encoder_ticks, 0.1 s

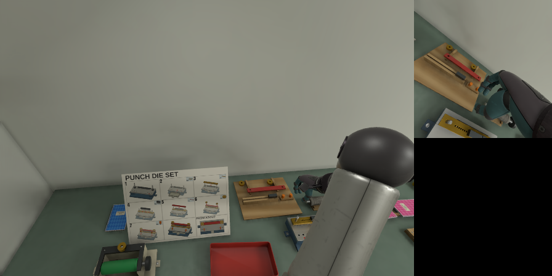R joints 41 41 -4 99 -110 -30 76, 498 -301 149, 0 0 -100, 100 2 0, 27, tips 15 26 124, 24 68 125, 6 68 126, -10 40 66, -21 39 59. Torso joints 766. Base. Camera 28 144 846, 79 -8 -61, -10 -100 0
2516,2515,2000,3177,791,1711,2910,27,15,26,124,24,68,125,6,68,126,-10,40,66,-21,39,59,766,0,0,2048

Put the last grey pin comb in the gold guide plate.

2437,2541,2029,3148,793,1783,2982,27,15,26,124,24,68,125,6,68,125,-10,40,66,-21,39,59,767,0,0,2048
